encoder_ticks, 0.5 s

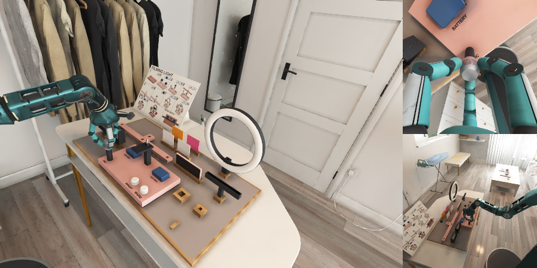R joints -29 22 78 19 -65 151, 487 268 124, -1 0 -100, -55 -83 1, 29, tips 0 -24 152, 20 11 153, -19 11 153. Torso joints 811. Base. Camera 672 -444 595, 21 84 -51, 98 -18 11
1713,2303,2933,2265,1304,3761,29,0,-24,152,20,11,153,-19,11,153,811,0,0,2048

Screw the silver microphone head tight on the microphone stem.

1761,2421,2731,2499,1037,3138,36,0,-27,152,22,13,152,-22,12,153,811,0,0,2048
